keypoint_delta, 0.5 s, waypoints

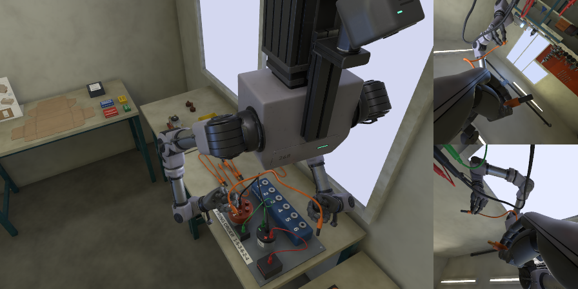R 6 866 682, 39 -47 -79, 75 -33 57, 8, tips 14 35 124, 21 58 125, 5 57 126, -12 43 55, -28 39 51. L 302 855 607, -22 -43 -88, 91 22 -34, 9, tips 12 -34 125, 21 -58 126, 5 -58 126, -12 -43 56, -28 -40 51. Base. Camera 1983, -4 64 77, 100 6 0

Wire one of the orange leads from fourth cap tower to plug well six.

R492522576520511503510522493t504521492i499490496m500489494r500500500l500500500 L482515550517516493532522481t505472489i499513495m500514493r500500500l500500500 B500500500
